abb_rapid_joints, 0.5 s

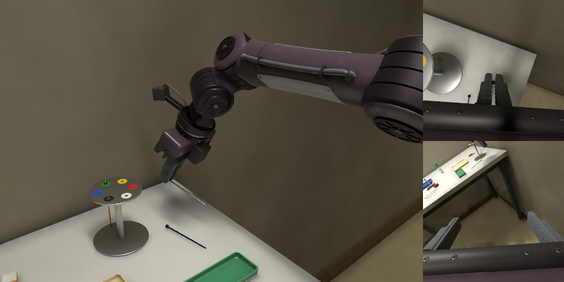R joints 32 58 -8 131 -64 19 -83, 416 -74 113, 22 89 -39, 88 -35 -32, 110. L joints -33 132 21 75 -57 19 -50, 606 534 79, 41 22 -88, 37 -93 -6, 5. Torso joints 481. Camera 0 838 460, 75 -51 -42, -56 -83 0
T_ROB_R: MoveAbsJ [31.7,58.1,-7.7,131.2,-64.0,19.4,-82.6], vmax, fine, tool0;
T_ROB_R: g_MoveTo 110.0;
T_ROB_L: MoveAbsJ [-32.7,131.5,21.0,75.0,-57.0,18.7,-49.6], vmax, fine, tool0;
T_ROB_L: g_MoveTo 5.2;
Set_torso [481.1];

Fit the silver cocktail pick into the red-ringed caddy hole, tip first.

T_ROB_R: MoveAbsJ [31.8,58.1,-8.0,131.0,-64.1,19.2,-82.7], vmax, fine, tool0;
T_ROB_L: MoveAbsJ [-11.8,120.1,15.8,98.2,-54.6,-19.0,-41.2], vmax, fine, tool0;
T_ROB_L: g_MoveTo 0.0;
